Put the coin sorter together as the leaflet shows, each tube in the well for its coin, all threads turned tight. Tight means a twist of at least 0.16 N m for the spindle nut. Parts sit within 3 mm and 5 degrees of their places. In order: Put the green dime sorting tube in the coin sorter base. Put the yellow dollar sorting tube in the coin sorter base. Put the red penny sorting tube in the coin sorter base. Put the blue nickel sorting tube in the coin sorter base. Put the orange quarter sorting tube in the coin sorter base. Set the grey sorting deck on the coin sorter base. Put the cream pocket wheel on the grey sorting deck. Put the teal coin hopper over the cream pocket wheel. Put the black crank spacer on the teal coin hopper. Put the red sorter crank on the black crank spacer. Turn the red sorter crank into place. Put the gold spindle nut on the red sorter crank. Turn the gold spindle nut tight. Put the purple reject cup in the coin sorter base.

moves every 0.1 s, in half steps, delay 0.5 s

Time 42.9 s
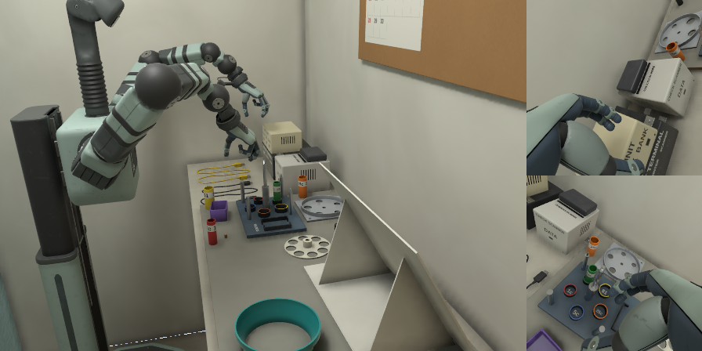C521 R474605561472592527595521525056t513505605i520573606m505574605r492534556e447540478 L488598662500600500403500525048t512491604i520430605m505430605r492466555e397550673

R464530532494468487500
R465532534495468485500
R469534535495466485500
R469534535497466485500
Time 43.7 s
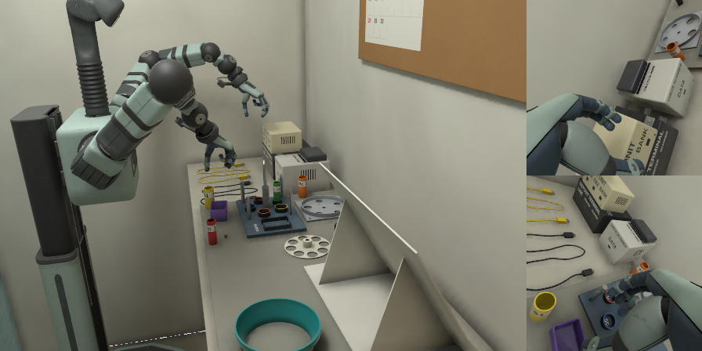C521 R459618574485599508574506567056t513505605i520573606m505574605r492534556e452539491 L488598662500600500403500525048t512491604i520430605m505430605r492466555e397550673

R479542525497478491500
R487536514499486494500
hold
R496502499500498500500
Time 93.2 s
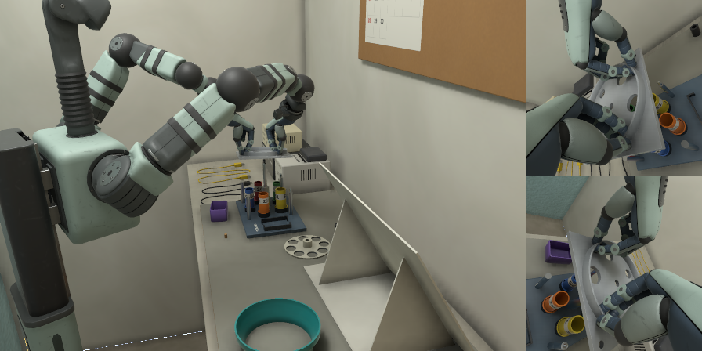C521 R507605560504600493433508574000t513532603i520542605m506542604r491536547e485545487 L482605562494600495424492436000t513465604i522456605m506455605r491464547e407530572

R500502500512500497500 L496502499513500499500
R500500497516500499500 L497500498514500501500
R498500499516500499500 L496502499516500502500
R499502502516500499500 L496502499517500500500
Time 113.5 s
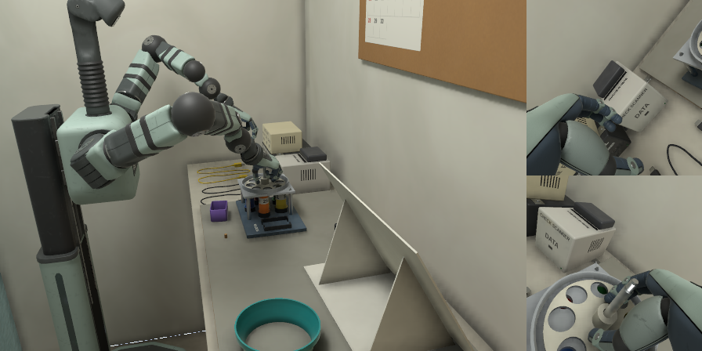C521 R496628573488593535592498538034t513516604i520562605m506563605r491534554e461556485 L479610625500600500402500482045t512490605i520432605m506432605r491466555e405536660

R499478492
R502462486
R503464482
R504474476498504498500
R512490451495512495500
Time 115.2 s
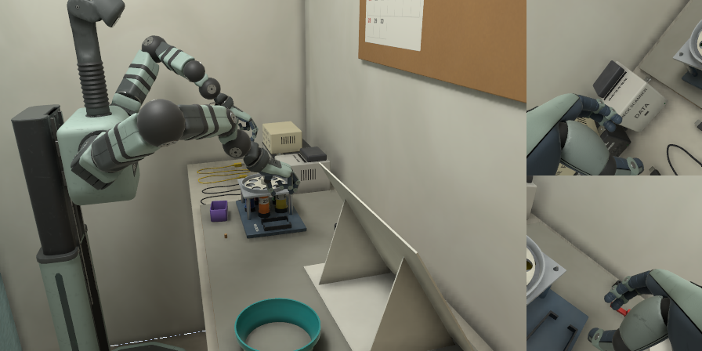C521 R509624528511597521599487504034t513516604i520562605m506563605r491534555e446556462 L479610625500600500402500482045t512490605i520432605m506432605r491466555e405536660

R496514396490528490500
R485512398488528490500
R474512402488526490500
R466514405490526490500
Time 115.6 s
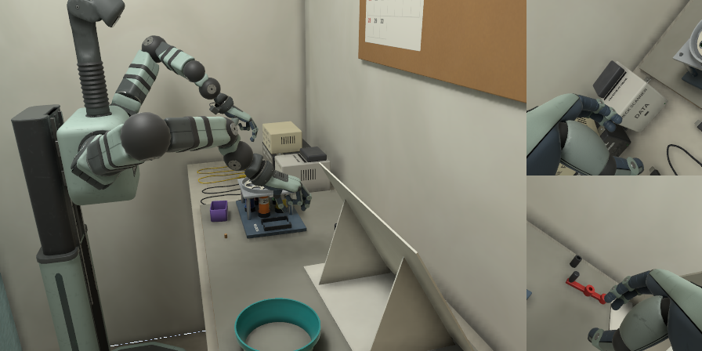C521 R515625509521597512598481489034t513516604i520562605m506563605r491534555e441562454 L479610625500600500402500482045t512490605i520432605m506432605r491466555e405536660

R455514407490526490500
R449514410490526490500
R444514413490526490500
R442516415489526492500e433606478
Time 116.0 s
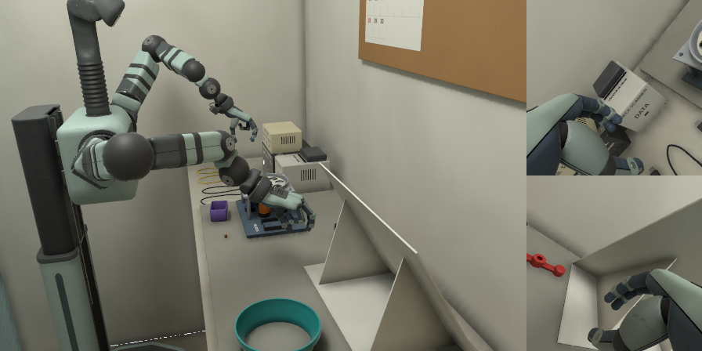C521 R514628486529596499592472472034t513516604i520562605m506563605r491534555e432569445 L479610625500600500402500482045t512490605i520432605m506432605r491466555e405536660

R442514415489524492500e420608490
R442514415492524490500e402596501
R441518417492524490500e386588513
R454520437491518492500e393560520
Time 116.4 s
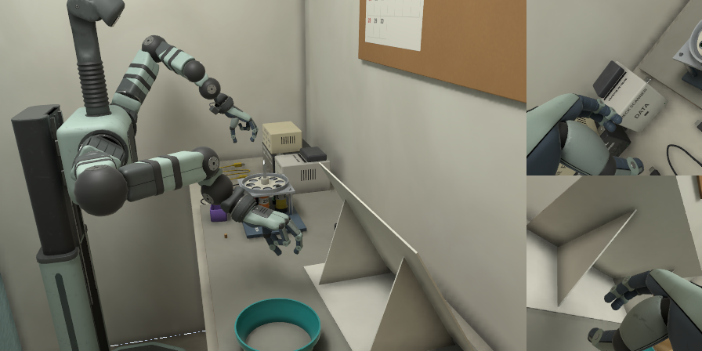C521 R503631463535592485581462456034t513516604i520562605m506563605r491534555e419587437 L479610625500600500402500482045t512490605i520432605m506432605r491466555e405536660

R469524456494514497500e417518510
R482518473496508497500e445484503
R492508488496504497500e472482499
Re492494499
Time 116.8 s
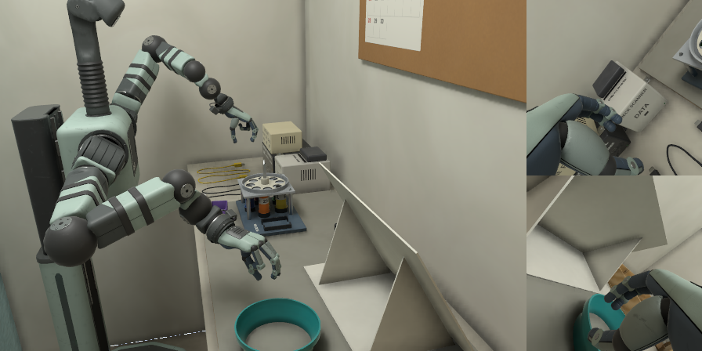C521 R493633447537589474571454446034t513516604i520562605m506563605r491534555e398609437 L479610625500600500402500482045t512490605i520432605m506432605r491466555e405536660

R500498502
hold
Re503490496
Re508470491
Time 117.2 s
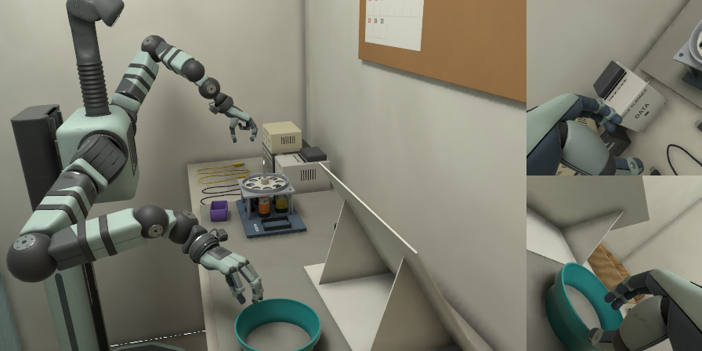C521 R487638438537587467565451442034t513516604i520562605m506563605r491534555e385609439 L479610625500600500402500482045t512490605i520432605m506432605r491466555e405536660

Re510456488
Re512454488
Re512456490
Re512458492
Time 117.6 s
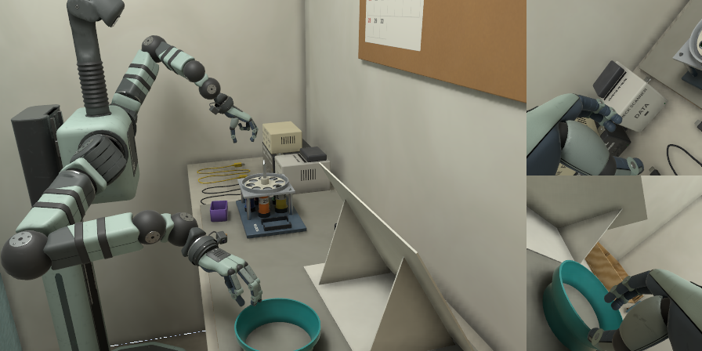C521 R487638438537586466564450442034t513516604i520562605m506563605r491534555e385608438 L479610625500600500402500482045t512490605i520432605m506432605r491466555e405536660

Re513460494
R498500500e513464494
Re513466496
Re513466498
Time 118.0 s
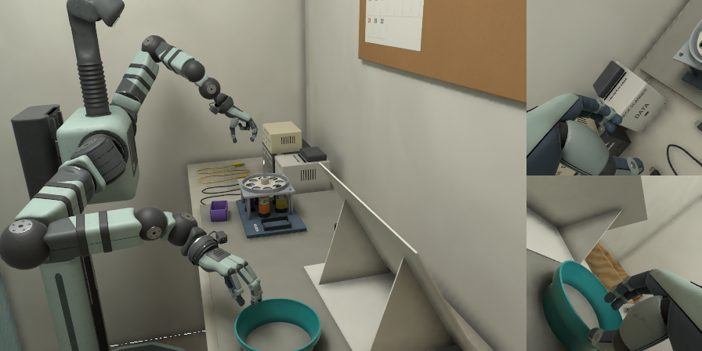C521 R487638438537587466564450442034t513516604i520562605m506563605r491534555e387599436 L479610625500600500402500482045t512490605i520432605m506432605r491466555e405536660

Re513468498
Re512470500
hold
hold
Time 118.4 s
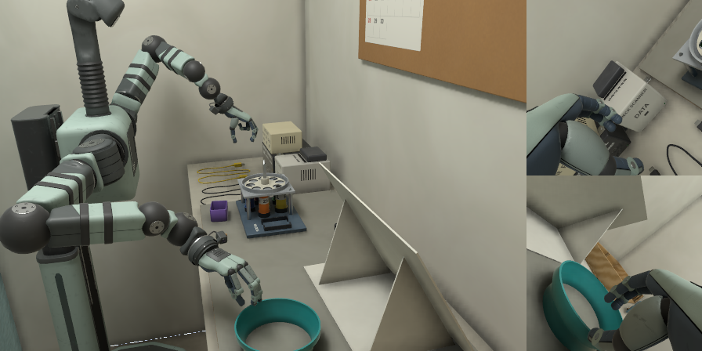C521 R487638438537587467564450442034t513516604i520562605m506563605r491534555e390591435 L479610625500600500402500482045t512490605i520432605m506432605r491466555e405537660

R498500502i500499500
R490508508t500503500i500496500m500497500e502490500
R487518514t500504500i500494500m500495500
R492526509t500504500i500494500
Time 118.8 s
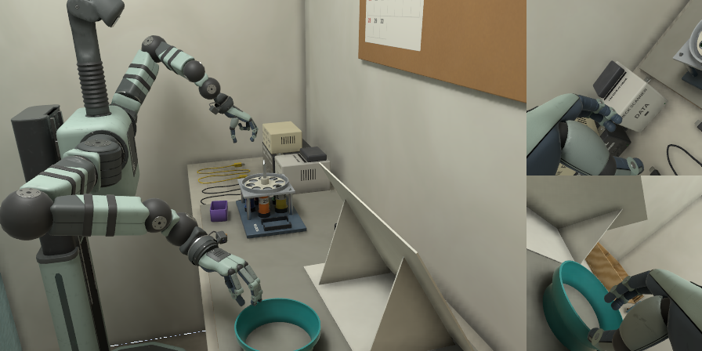C521 R487638438537587467564450442034t513516604i520562605m506563605r491534555e392585435 L479610625500600500402500482045t512490605i520432605m506432605r491466555e405536660

R500528500t500504500m500495500
R506528491
R510526492t500503500
R507516495i500498500
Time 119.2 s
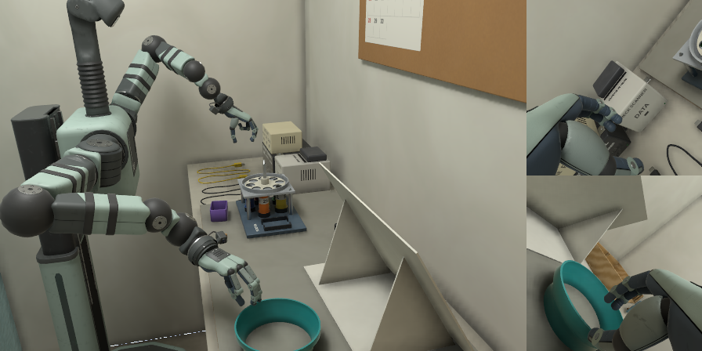C521 R486639439537587467564450442030t513518604i520560606m506561605r491534555e393584435 L479610625500600500402500482045t512490605i520432605m506432605r491466555e405536660

Rt500499500i500499500
Rt500499500
Rt500505499i500498499m500497499
Rt500501500i500501500m500499500
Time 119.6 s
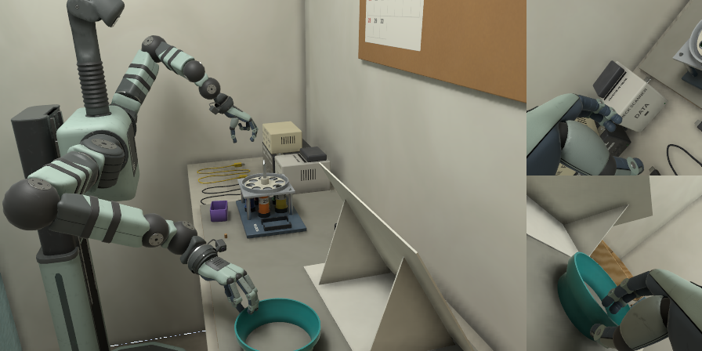C521 R486645438537587467564450442021t513522604i520555605m506556605r491534555e397582435 L479610625500600500402500482045t512490605i520432605m506432605r491466555e405536660

R498500500t500501500i500501500
Ri500500501m500500501
Rt500503500i500495500m500496500
Rm500495500
Rt500503501i500494500m500495500
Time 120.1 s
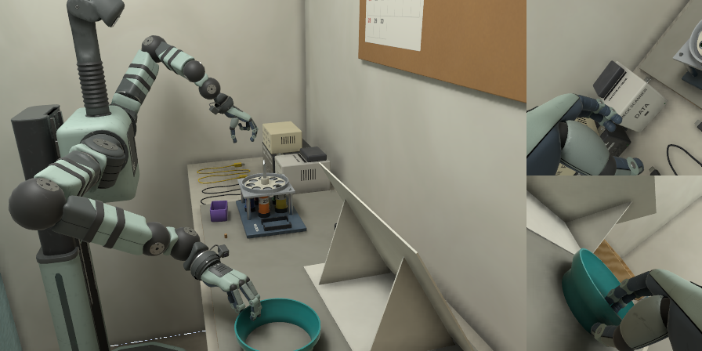C521 R487646438537587467564450442017t513524604i520554605m506554605r491534555e397582435 L479610625500600500402500482045t512490605i520432605m506432605r491466555e405536660

Rt500503501i500495500m500495500
Rt500504500i500494500m500495500
Rt500506500i500494500m500495500
Rt500504499i500497499m500499499
Rt501515494i498493496m499495496r500500499
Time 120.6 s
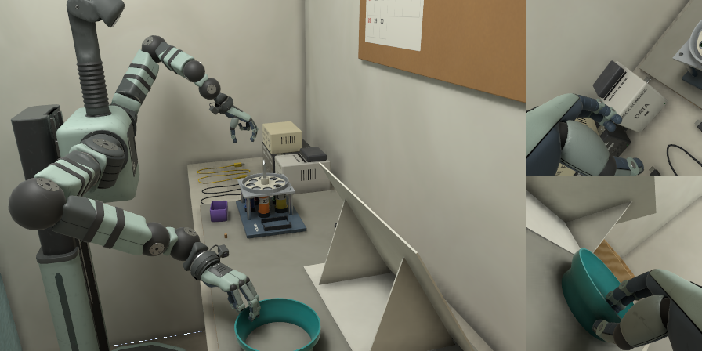C521 R487646438537587467564450442010t513527604i520549606m506550605r491534555e397582435 L479610625500600500402500482045t512490605i520432605m506432605r491466555e405536660

Rt503526487i497489493m499490493r500500497e492512499
Rt504531482i496486491m499487492e486522498
Rt504529483m498488493e486522498
Ri495486493m497487493r500500498e488520498
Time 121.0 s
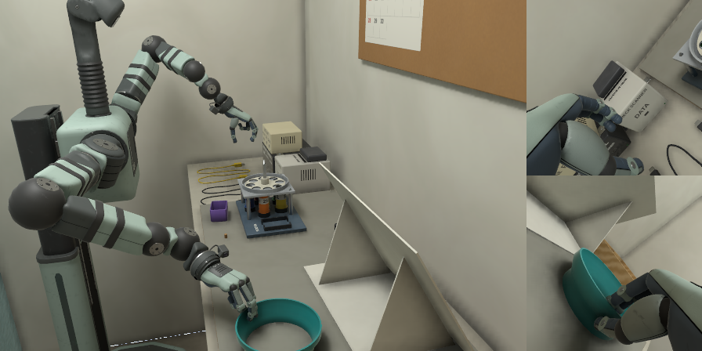C521 R487646438537587467564450442001t513530605i520543606m506544605r491534555e397582435 L479610625500600500402500482045t512490605i520432605m506432605r491466555e405536660

Rt505528484r500500498e490518500
Rr500500498e488522500
R499490504
R503468507i496485492r500501498
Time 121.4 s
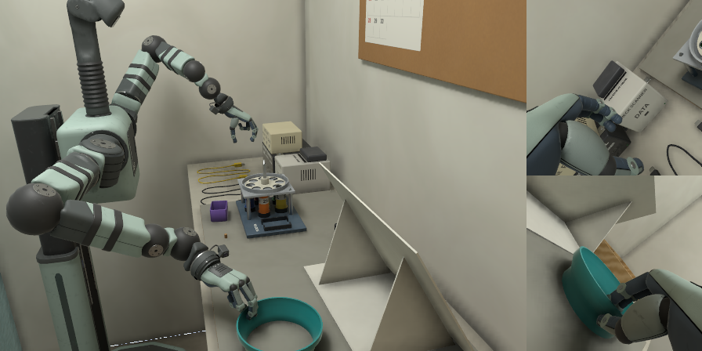C521 R487646438537587467564450442000t513534603i520542604m505543603r491534552e395585434 L479610625500600500402500482045t512490605i520432605m506432605r491466555e405536660

R512460514
R521468522502498500500e531530499 L498500502
R527478529i497484492r500501498e565518499
R528480527e587504503
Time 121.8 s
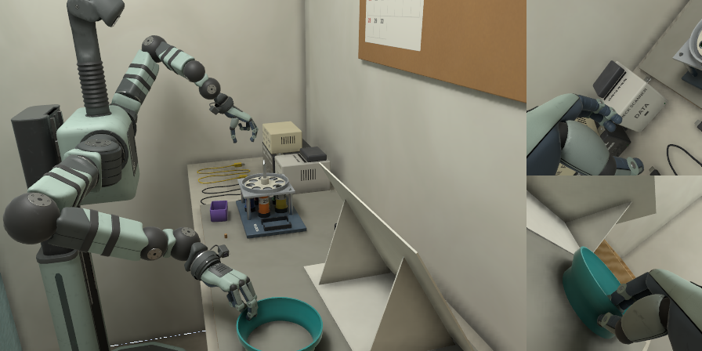C521 R487645438537587467564450442000t513534603i520542605m505543603r491534550e393590435 L479610625500600500402500482045t512490605i520432605m506432605r491466555e405536660

R521482520
R514486513
R510492512
R512490510498500500500
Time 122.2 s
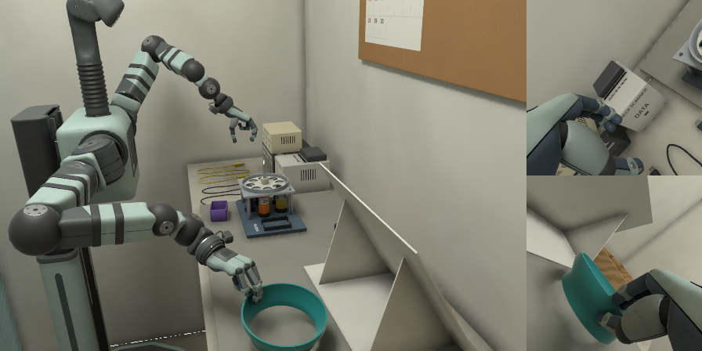C521 R492638444538587468565450442000t513534603i519543605m505542603r491536548e398595435 L479610625500600501402500482045t512490605i520432605m506432605r491466555e405536660

R514492515500498500500t504528484i497485492m498487491
R516498525502496500500
R513494520500498500500e550450517
R518482515498502500500e560408531
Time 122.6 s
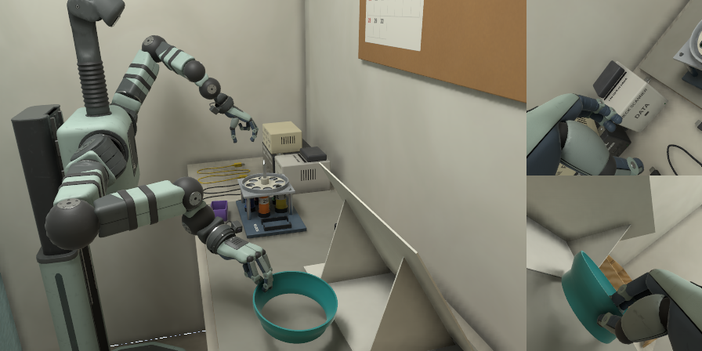C521 R496635447538587468565450442000t513534603i519543605m505542603r491536547e413591436 L479610625500600500402500482045t512490605i520432605m506432605r491466555e405536660

R528466517e578372552
R534462526e581368571
R525468545498504500500e583382596
R513470557500506500500e578390615
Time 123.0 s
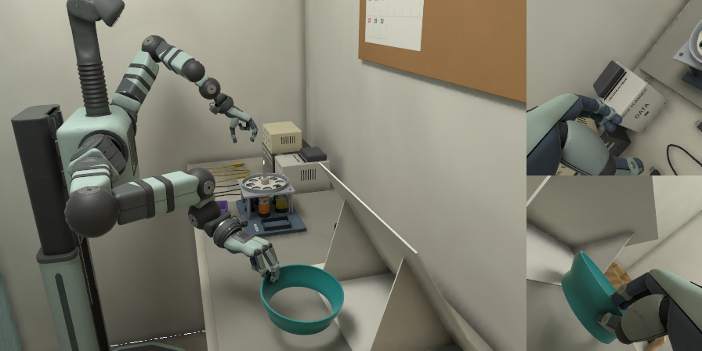C521 R499635451538587469567451444000t513534603i519542605m506542603r491536547e422586438 L479610625500600500402500482045t512490605i520432605m506432605r491466555e405536660

R493470562500508500500e565396639
R475472563500512500500e551408653
R466472565500514498500e533428652
R466474569500512498500e516446641
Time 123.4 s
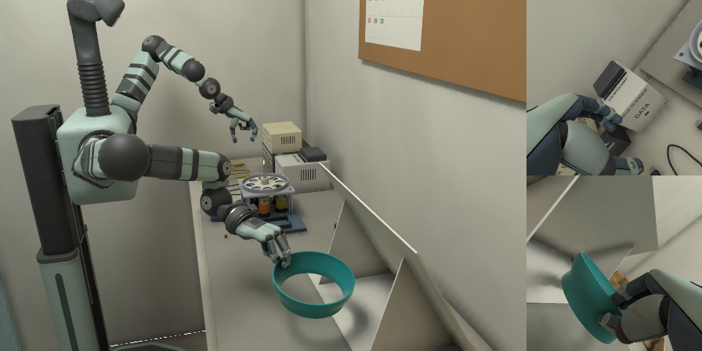C521 R506628457537587467565450443000t513534603i519542605m506542603r491536547e439560453 L479610625500600501402500482045t512490605i520432605m506432605r491466555e405536660

R469478574e500456630
R475480577500500500500e486462619
R482486580500492502500e475470611
R490488581500486500500e466476602
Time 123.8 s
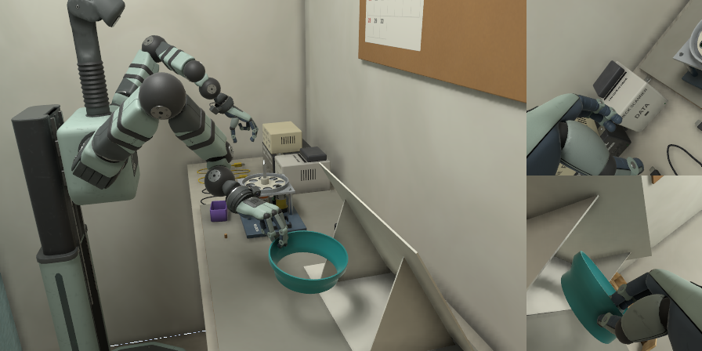C521 R502622470535587464560450438000t513534603i519542605m506542603r491536547e450541484 L479610625500600500402500482045t512490605i520432605m506432605r491466555e405536660

R494490582500482500500e459480594
R494490580500482500500i497486493m498486491e461486574
R494490580500480500500e467488551
R495486578500478500500
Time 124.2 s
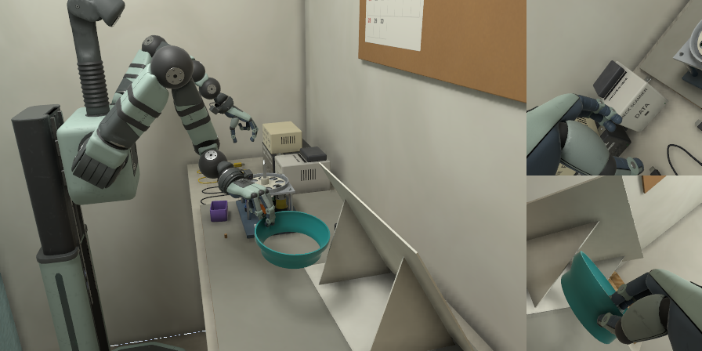C521 R497618489535587464561450438000t513534603i519542605m506542603r491536547e447532510 L479610625500600500402500482045t512490605i520432605m506432605r491466555e405536660

R499478575500476500500
R502468571500472500500
R503460567500468500500
R506452562500464500500
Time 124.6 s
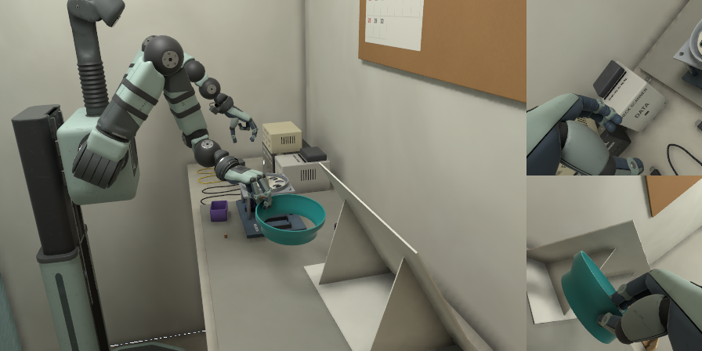C521 R496616505539587469568450446000t513534603i519543605m505542603r491536547e439529527 L479610626500600500402500482045t512490605i520432605m506432605r491466555e405536660

R508448560500462500500
R508446558500462498500e483478422
R509446556500462498500e505492401
R511446557502462500500e516504393
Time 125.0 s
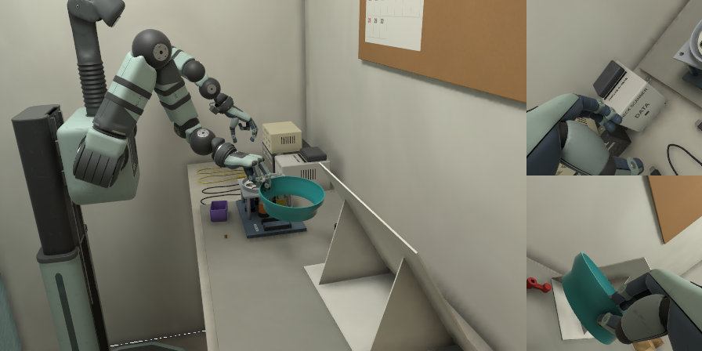C521 R497610521544587477577450461000t513534603i519543605m505542603r491536547e431524527 L479610626500600500402500482045t512490605i520432605m506432605r491466555e405536660

R509450552500462500500e522514398
R504458547500462500500e524524407
R499470540500464498500e527534411
R495484532500464498500e524538417
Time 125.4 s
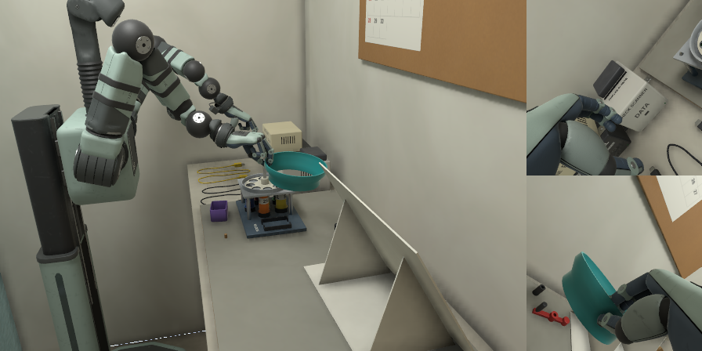C521 R499598535549587491585450485000t513534603i519543605m505542603r491536547e427520511 L479610626500600500402500482045t512490605i520432605m506432605r491466555e405536660

R490496523500462500500t503527485m499486490e518540420
R486506520500462500500
R483512517500462498500
R482516513500462500500
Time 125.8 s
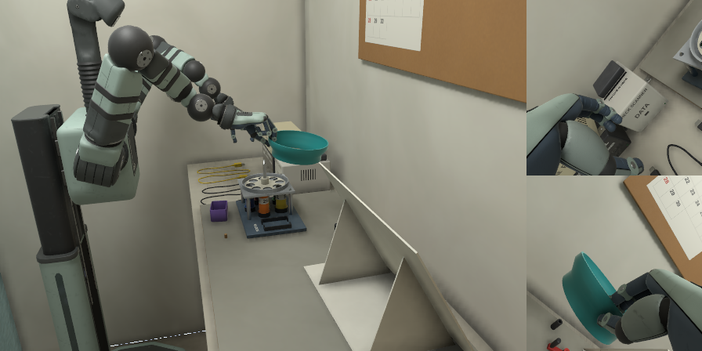C521 R500589547549587507586450511000t513534603i519543605m505542603r491536547e432525491 L479610625500600500402500482045t512490605i520432605m506432605r491466555e405536660

R482520511500460500500
R480524509500460500500
R479526506500462498500
R478524508500462498500
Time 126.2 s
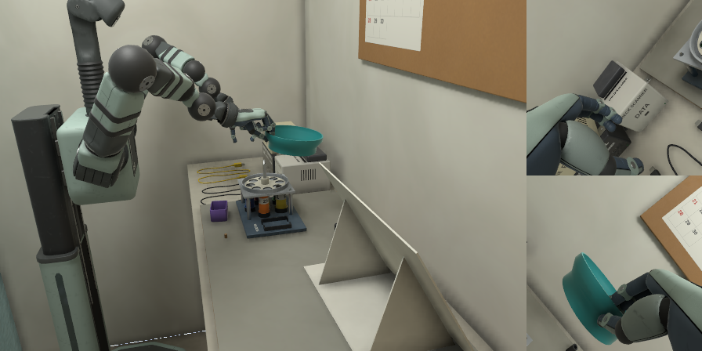C521 R498590551546587519581450532000t512534603i519543605m505542603r491536547e435533475 L479610625500600500402500482045t512490605i520432605m506432605r491466555e405536660

R480524509498462498500
R480526509498462500500
R480532509500462500500
R480540509500464500500
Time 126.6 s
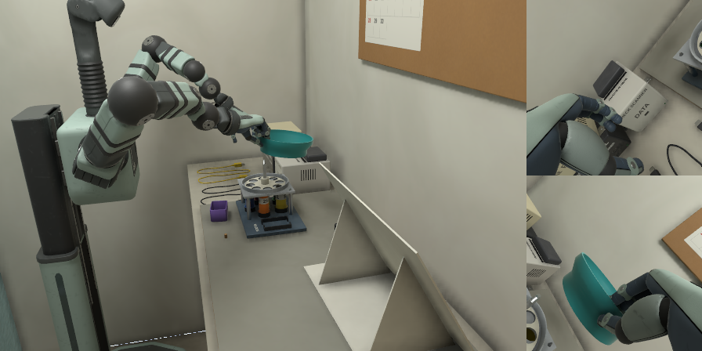C521 R494594554539587531568450554000t512534603i519543605m505542603r491536547e437547460 L479610625500600500402500482045t512490605i520432605m506432605r491466555e405536660

R485546506500472500500
R491546503500484500500
R496546501
R496546501500498500500
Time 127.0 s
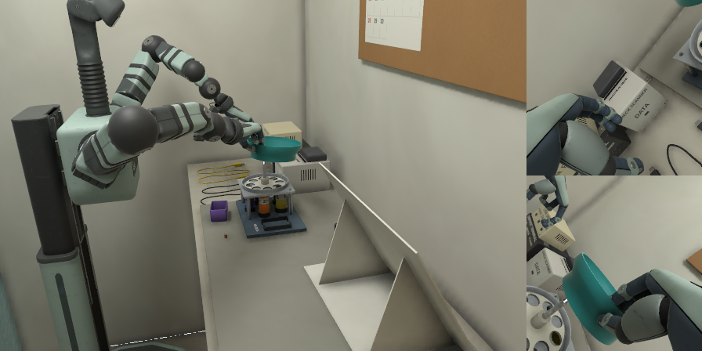C521 R490600556529587541550450571000t512534603i519543605m505542603r491536547e438558454 L479610625500600500402500482045t512490605i520432605m506432605r491466555e405536660

R496536499
R498518500
R498504500502500498500
hold
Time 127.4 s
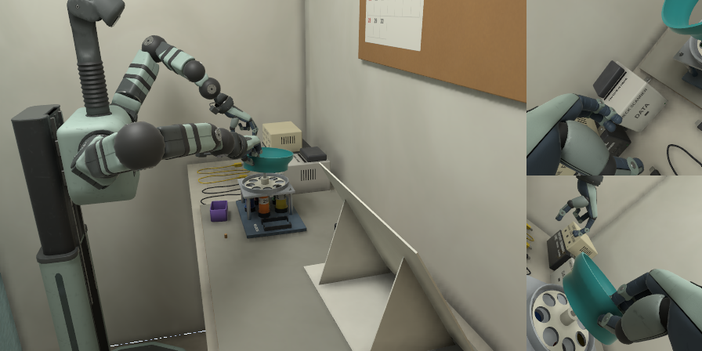C521 R488610557523587544540450577000t512534603i519543605m505542603r491536547e441564453 L479610625500600500402500482045t512490605i520432605m506432605r491466555e405536660

hold
R494508501505500495500
R492518501512500490500
R490522498514500488500
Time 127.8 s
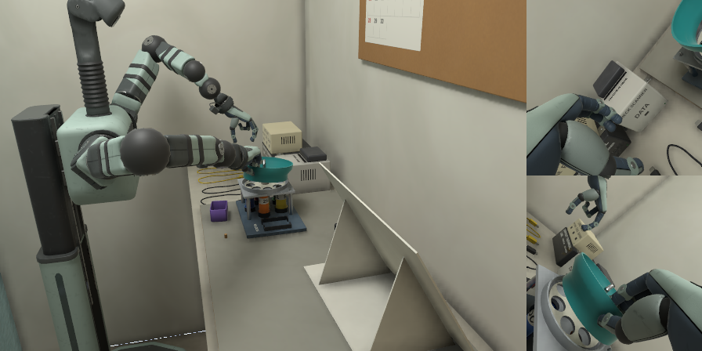C521 R488615557523587545539450577000t512534603i519543605m505542603r491536547e442566453 L479610625500600500402500482045t512490605i520432605m506432605r491466555e405536660

R490520498514500488500
R494512501510500492500
hold
R498500500
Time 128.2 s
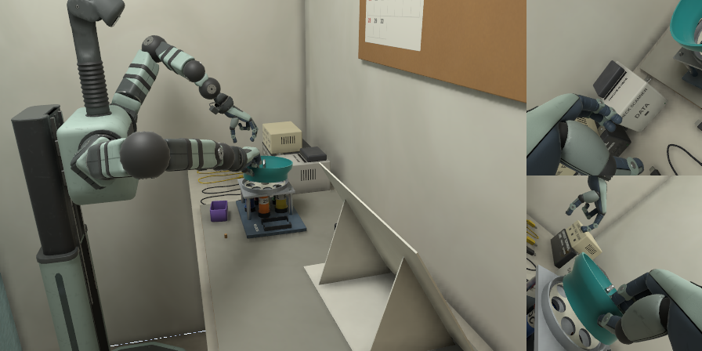C521 R487617557526584548537445575000t512534603i519543605m505542603r491536547e442569452 L479610625500600500402500482045t512490605i520432605m506432605r491466555e405536660

hold
R498502500
R498510500
R498518500
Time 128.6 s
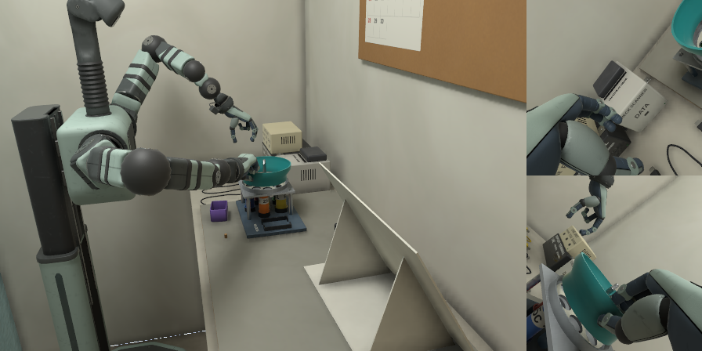C521 R486619557531579554534438571000t512534603i519543605m505542603r491536547e442574450 L479610625500600500402500482045t512490605i520432605m506432605r491466555e405536660

R498522500500500500500
R498524500
R498516500
hold
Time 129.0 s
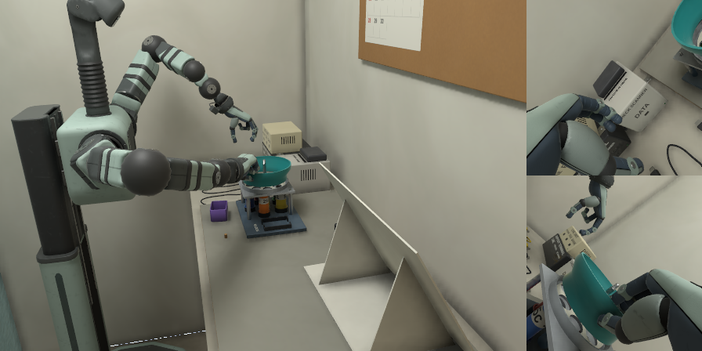C521 R486621557531579554534438571000t512534603i519543605m505542603r491536547e442575450 L479610625500600500402500482045t512490605i520432605m506432605r491466555e405536660

hold
Rt501514494i499493497m500492495
Rt501500500i500499500m500499500
Rt500499500i500501500m499500500
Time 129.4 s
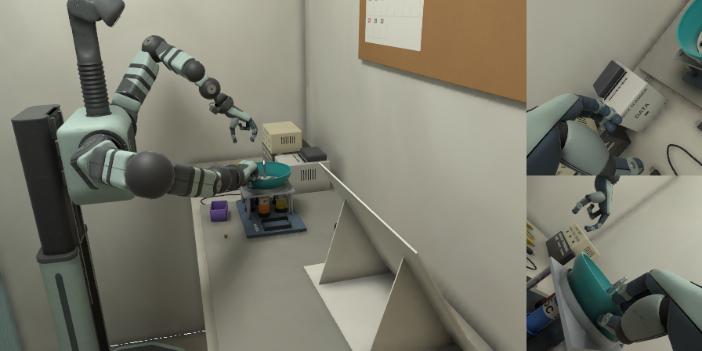C521 R486624557531579554534438571000t512534603i519543605m505542603r491536547e444577451 L479610625500600500402500482045t512490605i520432605m506432605r491466555e405536660

Rm499501500
Rt500500499i499501499
Rt500499500m500501500
Rt500495500i500505500m500505500
Rt500491501i500512500m500511501r500499504
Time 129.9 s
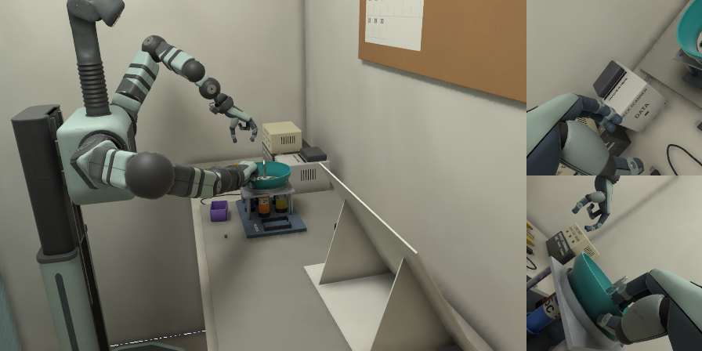C521 R486624557531579554534438571000t513532604i519544605m505543603r491536547e444577451 L479610625500600500402500482045t512490605i520432605m506432605r491466555e405536660

Rt500488501i501514500m500514501r500498505
Rt500488501i501513501m500514502r500498506
Rm500509501r500499504
Rr500500503
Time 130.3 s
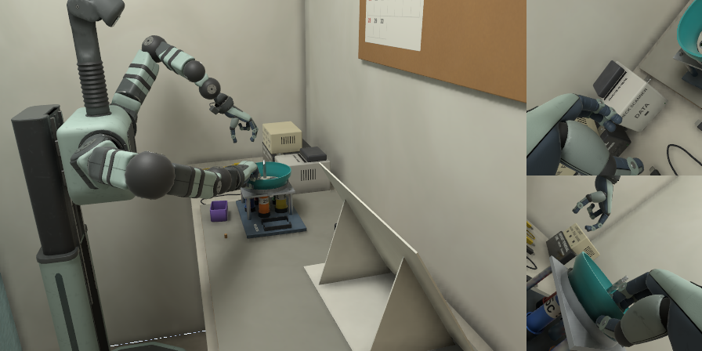C521 R486625557530579554534438571005t513529603i519548605m505547603r491536547e444577451 L479610625500600500402500482045t512490605i520432605m506432605r491466555e405536660

hold
hold
Rr500500501
hold
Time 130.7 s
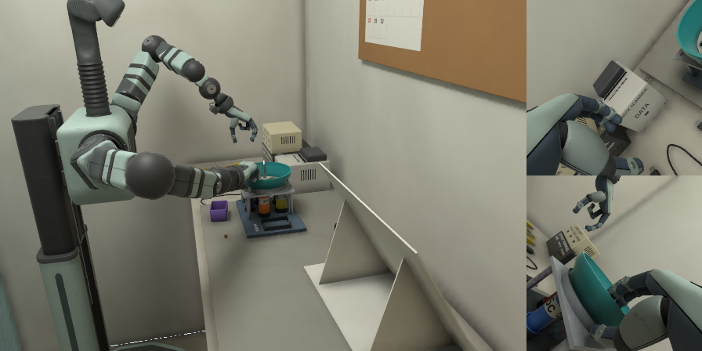C521 R486625557530579554534438571033t513517605i520562606m505562605r491533554e444577451 L479610625500600500402500482045t512490605i520432605m506432605r491466555e405536660

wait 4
R493490495
R487470483
R487450482
R490434488
R507432493497502504500
R532442493493506507500
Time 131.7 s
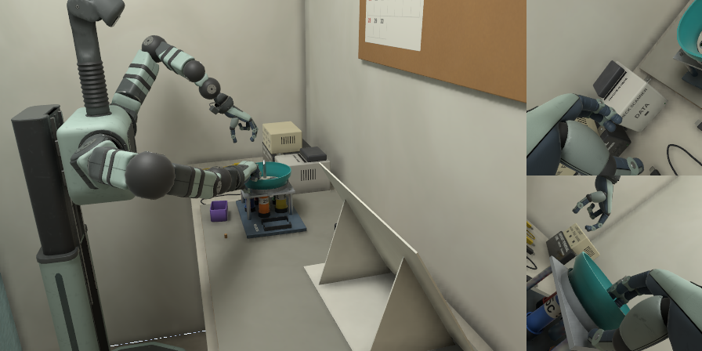C521 R486624557530579554534438571035t512516605i520563606m505563605r491534556e443576450 L479610625500600500402500482045t512490605i520432605m506432605r491466555e405536660

R559468490488512510500
R580508483485516516500
R595534480483518517500
R597544480483520517500
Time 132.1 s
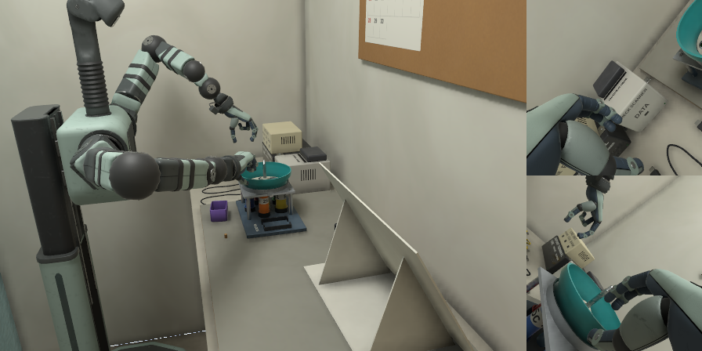C521 R485611554530579553535439571035t512516605i520563606m505563605r491534556e436572447 L478610625500600500402500482045t512490605i520432605m506432605r491466555e405536660

R597542480483520517500
R595542480481520515500
R595542480481520515500e552494564
R597544480483520517500
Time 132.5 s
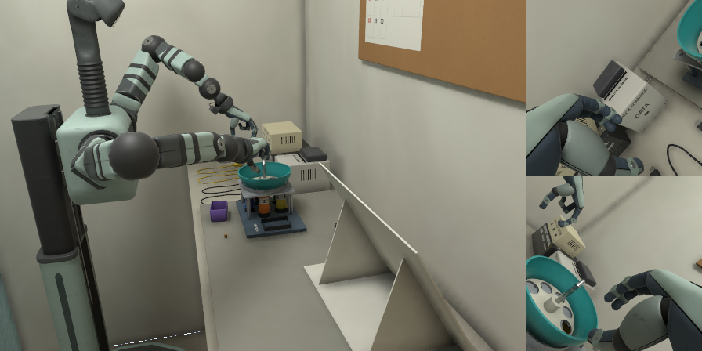C521 R499610551527586543547449572035t512516605i520563606m505563605r491534556e442564453 L479610625500600500402500482045t512490605i520432605m506432605r491466555e405536660

R599542480483520517500
R599542480481520517500
R595540480481520515500
R593540479483518515500
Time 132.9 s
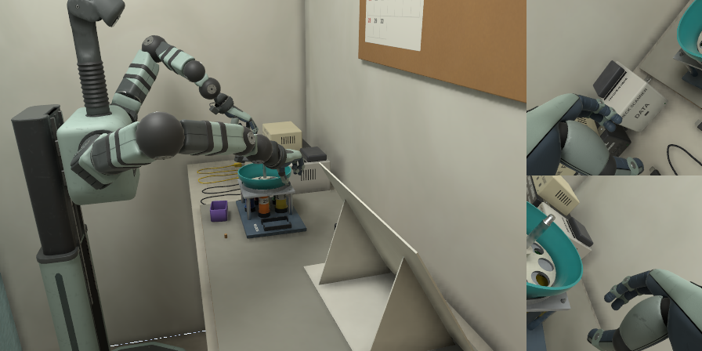C521 R520620546520594527563466570035t512516605i520563606m505563605r491534556e452560466 L479610625500600500402500482045t512490605i520432605m506432605r491466555e405536660

R583540480485516514500
R566542485488514510500
R544534489491510505500
R521516494
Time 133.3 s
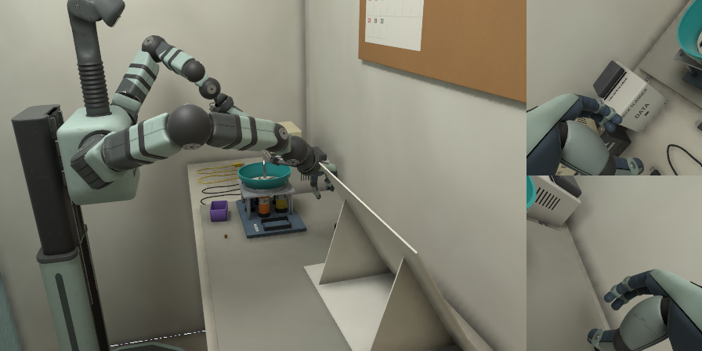C521 R541629541509599512576485563035t512516605i520563606m505563605r491534556e464563485 L479610625500600500402500482045t512490605i520432605m506432605r491466555e405536660

R505502497
hold
hold
R498512498t500501500i500498500
